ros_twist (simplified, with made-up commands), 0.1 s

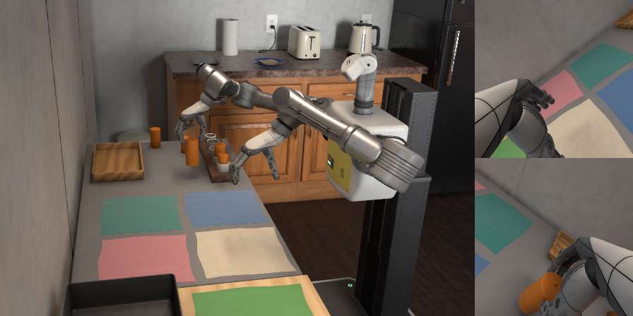R 604 -251 153, 0 1 -100, 100 -2 0, 44, tips 13 18 134, 26 77 136, 7 79 135, -11 46 60. L 493 260 223, 0 0 -100, -100 0 0, 104, tips 9 10 133, 25 -112 135, 7 -113 135, -11 -113 131. Base. Camera 862 1626 853, -21 -90 -38, -98 22 3

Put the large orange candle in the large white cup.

right_twist: {linear: {x: -0.036, y: -0.160, z: 0.021}, angular: {x: 0.03, y: 0.00, z: -0.03}}
right_gripper: {position: 0.029}
right_thumb: {thumb_x: 0.000, thumb_y: 0.000, thumb_z: 0.000}
right_index: {index_x: 0.000, index_y: 0.000, index_z: 0.000}
right_middle: {middle_x: 0.000, middle_y: 0.000, middle_z: 0.000}
right_ring: {ring_x: 0.000, ring_y: 0.000, ring_z: 0.000}
left_twist: {linear: {x: 0.000, y: 0.000, z: 0.000}, angular: {x: 0.00, y: 0.00, z: 0.00}}
left_gripper: {position: 0.104}
left_thumb: {thumb_x: 0.000, thumb_y: 0.000, thumb_z: 0.000}
left_index: {index_x: 0.000, index_y: 0.000, index_z: 0.000}
left_middle: {middle_x: 0.000, middle_y: 0.000, middle_z: 0.000}
left_ring: {ring_x: 0.000, ring_y: 0.000, ring_z: 0.000}
cmd_vel: {linear: {x: 0.000, y: 0.000}, angular: {z: 0.00}}
